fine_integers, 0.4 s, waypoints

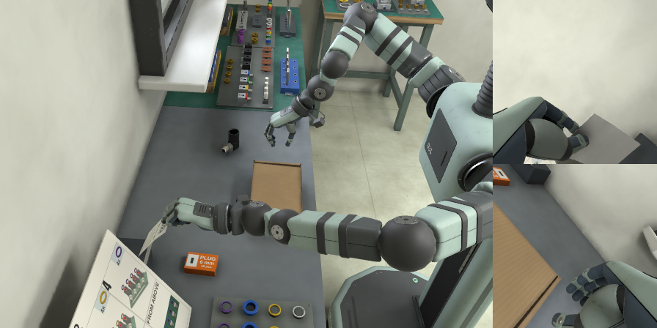R 502 -146 141, -3 2 -100, 100 -3 -3, 28, tips 12 19 105, 18 60 105, 3 59 106, -10 60 102. L 751 229 198, 71 -4 -71, -70 4 -71, 0, tips 13 -38 103, 14 -47 104, 5 -38 53, -8 -36 47. Base. Camera 573 872 936, 2 -76 -66, -100 -5 3
50184,-14632,14082,-22317,-21645,184,2819,1243,1880,10473,1761,5973,10544,321,5946,10572,-1047,6000,10222,75116,22855,19767,-17141,18177,-7584,0,1296,-3791,10333,1381,-4696,10448,550,-3802,5254,-825,-3575,4733,0,0,0

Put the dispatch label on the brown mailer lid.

50194,-14590,14068,-22320,-21645,189,2785,1213,1879,10421,1760,5978,10472,325,5941,10576,-1050,5993,10226,67363,16163,20524,-13008,22475,-9422,0,1374,-4273,10147,1433,-4090,10162,548,-3802,5241,-821,-3506,4814,-3,-23,1
